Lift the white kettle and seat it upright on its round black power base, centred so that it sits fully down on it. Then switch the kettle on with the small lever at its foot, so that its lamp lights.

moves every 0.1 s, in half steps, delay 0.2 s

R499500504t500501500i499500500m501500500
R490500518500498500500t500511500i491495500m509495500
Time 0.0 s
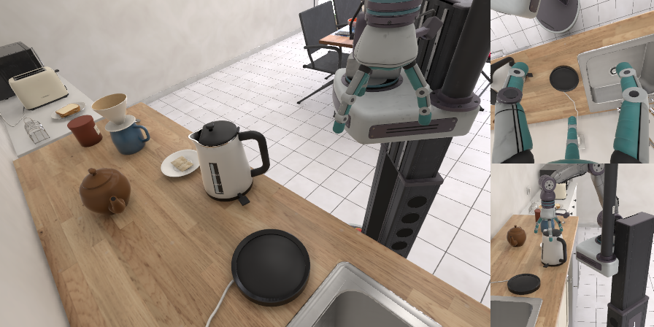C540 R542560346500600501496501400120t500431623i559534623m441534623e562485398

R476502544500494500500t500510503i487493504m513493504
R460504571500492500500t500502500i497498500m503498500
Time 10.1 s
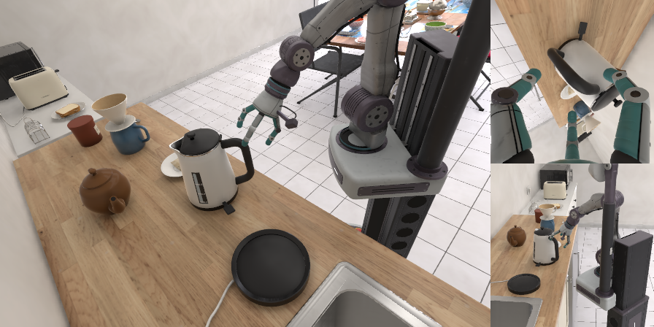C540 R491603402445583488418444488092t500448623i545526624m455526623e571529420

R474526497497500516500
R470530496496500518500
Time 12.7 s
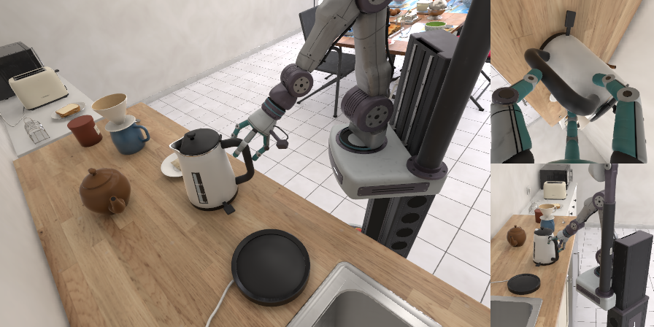C540 R482612400431571485430430491067t500449623i531518624m472516623e560530418

Ri495497500m504498500
Ri495497500m504498500
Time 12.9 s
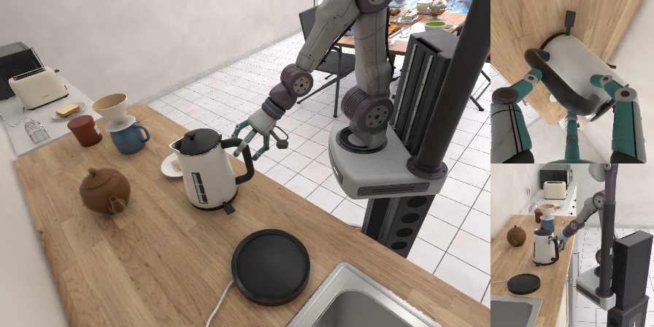C540 R482612400431571485430430491063t500449623i529516624m474515623e560530418

Ri495497500m504498500
Ri495497500m504498500
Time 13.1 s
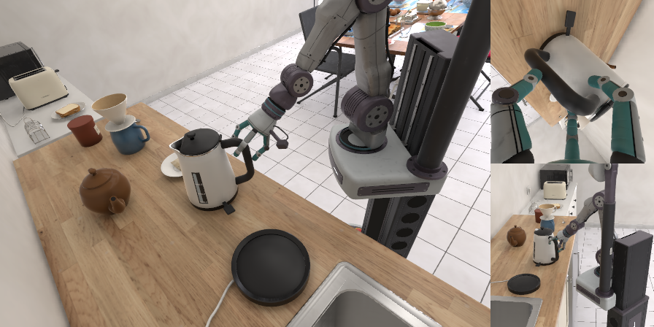C540 R482612400431571485430430491059t500449623i526515624m476514623e560530418

Ri495497500m504498500
Ri495497500m504498500
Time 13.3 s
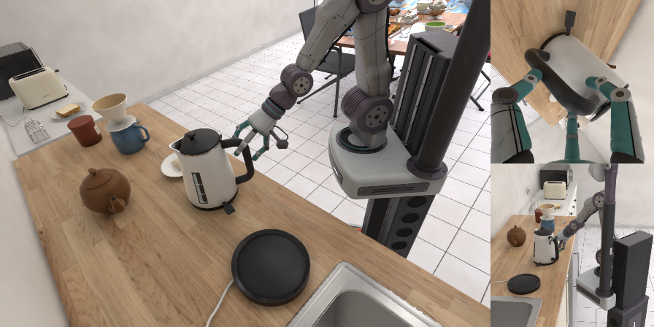C540 R482612400431571485430430491056t500449623i524514624m478513623e560530418

Ri495497500m504498500
Ri495497500m504498500
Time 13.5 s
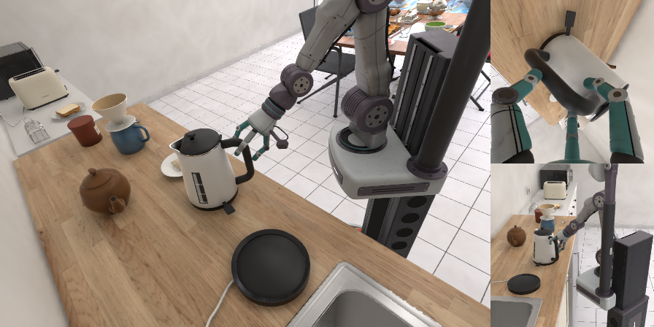C540 R482612400431571485430430491051t500449623i520512624m481511623e560530418

Ri495497500m504498500
Ri495497500m504498500
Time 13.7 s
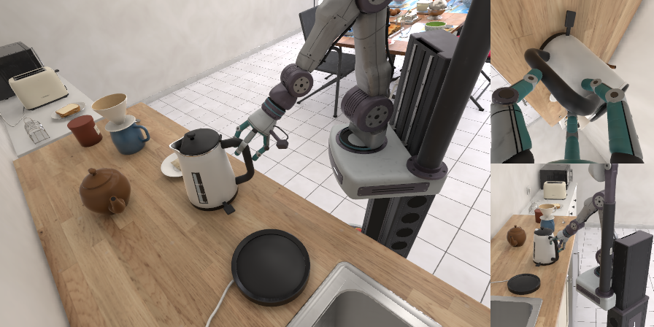C540 R482612400431571485430430491048t500449623i518510624m482510623e560530418

Ri494497499m504497500
Ri494497499m504497500
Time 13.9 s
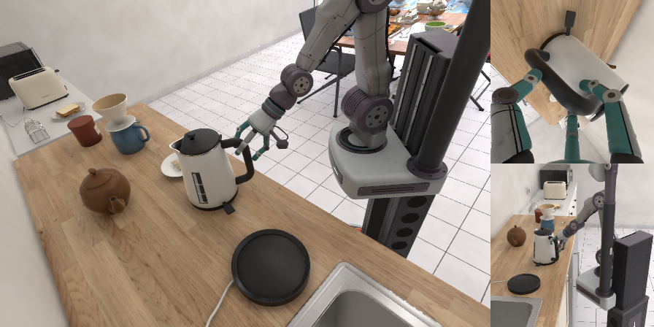C540 R482612400431571485430430491044t500449623i514508624m485509623e560530418

Ri495497500m504497500
Ri496497500m505497500
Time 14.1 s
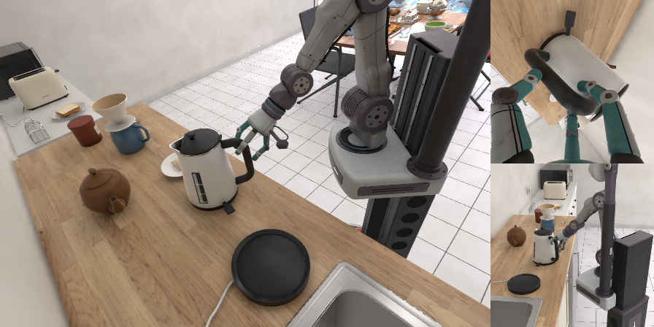C540 R482612400431571485430430491040t500449623i511507623m487507623e560530418

Ri496497500m505497500
Ri495497500m505497500
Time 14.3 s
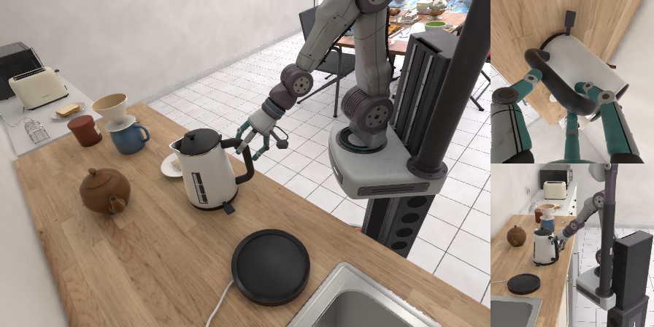C540 R482612400431571485430430491036t500449623i509505623m489506623e560530418

Rt500507500i496498498m504497498
Rt500518499i485491489m516491489
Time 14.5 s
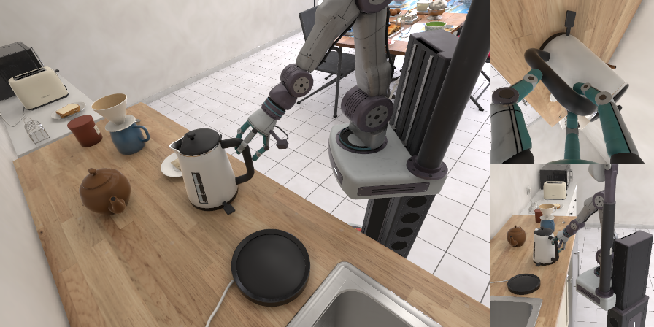C540 R482612400431571485430430491033t500449623i506504624m491505624e560530418

Rt500530495i474485475m527485475
Rt500529494i474485473m527484473
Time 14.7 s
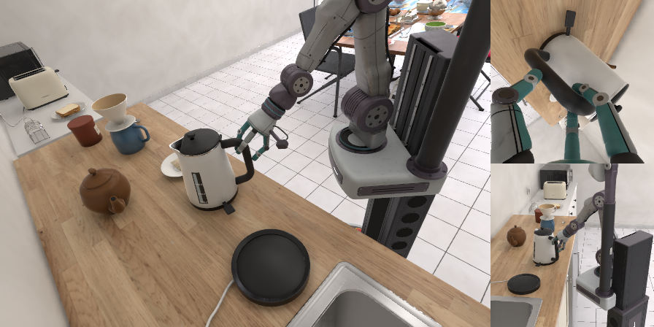C540 R482612400431571485430430491029t500451623i505503623m493504624e560530418

Rt500529494i474485474
Rt500531492i473484470m528484471
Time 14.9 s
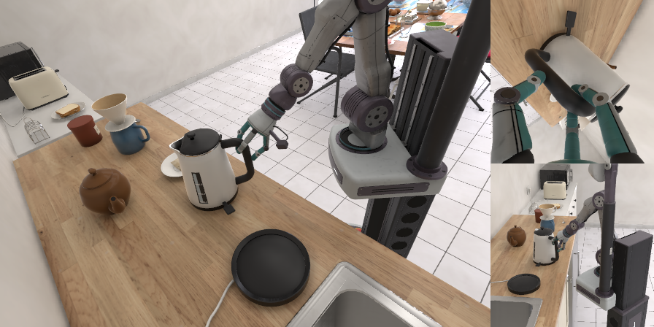C540 R482612400432571485429430491023t500455623i503502622m495503622e560530418

Rt500534491i471483466m530483467
hold
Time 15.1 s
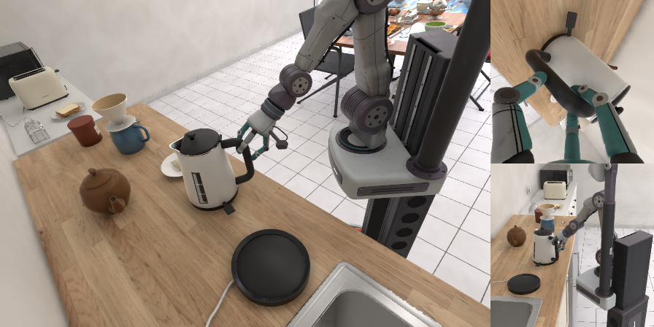C540 R482612400432572485428431491022t500456623i503502621m495503621e560530418

Rm530483467
Rt500532491
R499492506
R495486505
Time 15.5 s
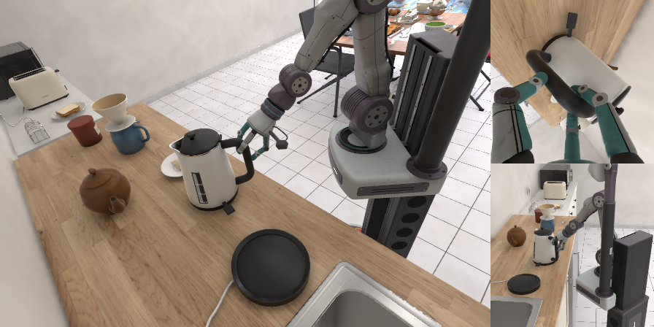C540 R482612400433572485428431491022t500457622i503502621m495503621e560530418

R489476504
R484464501m531483468
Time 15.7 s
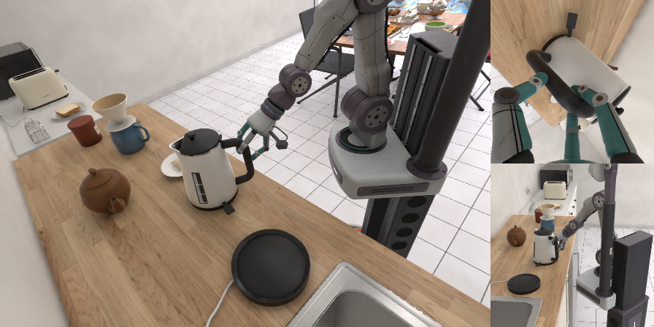C540 R482612400433573485428431491021t500457622i503502621m495503621e560530418

R476450499m530484469
R470436496m530484468
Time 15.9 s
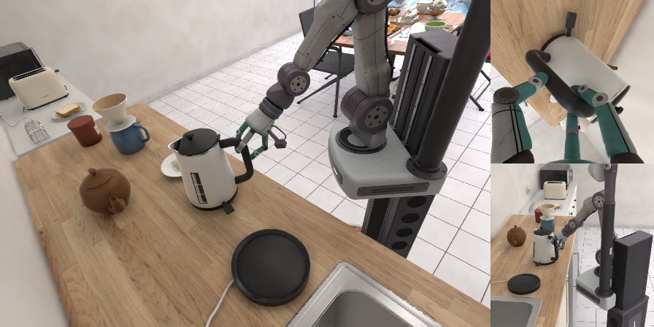C540 R481611399433573485427432491022t500457622i503502621m495503621e560530418

R485426485500494510500i470483465m531484468
R512436464500486510500i470483465m531483467
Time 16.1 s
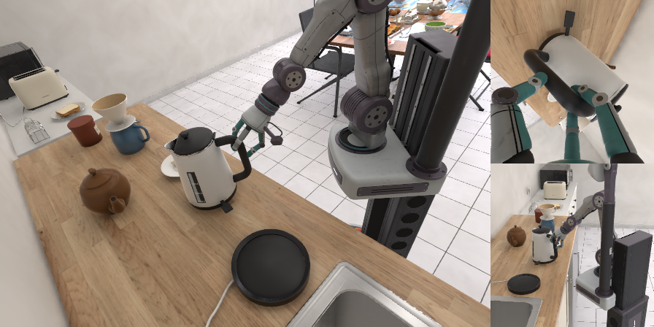C540 R478606398434574485427433491022t500457621i503502621m495503622e561530418

R538456445498478510500
R555478436498474510500i470483464m531484467
